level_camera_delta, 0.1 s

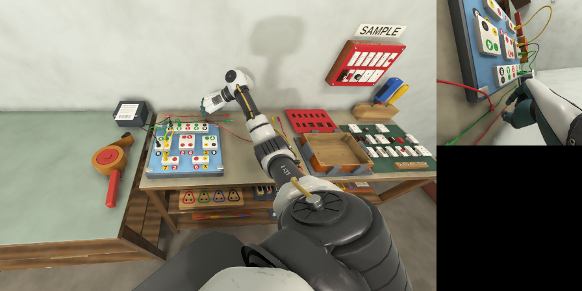R -26 516 626, -30 83 46, -83 1 -56, 5, tips 15 32 125, 15 61 126, 6 43 74, -10 40 66, -22 39 59. Base. Head -38 46. Camera 578, 4 77 64, 100 -5 0

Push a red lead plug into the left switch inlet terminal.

R501504500498500503501t500500500i500500500m500500500r500500499l500500500 B500500500
